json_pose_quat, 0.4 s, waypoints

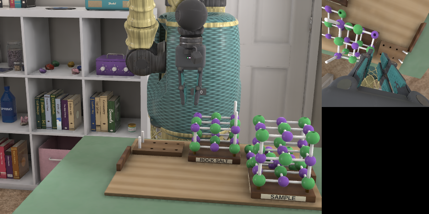R 635 -55 178, 0 1 -100, -12 -99 -1, 22. Camera 1872 -121 490, -96 -1 -27, -2 100 1
{"arm": {"position": [0.635, -0.055, 0.178], "rotation": [0.004, -0.998, 0.062, 0.002], "gripper": 0.022}}

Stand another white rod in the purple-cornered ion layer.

{"arm": {"position": [0.655, -0.196, 0.103], "rotation": [0.001, -0.998, 0.062, 0.000]}}
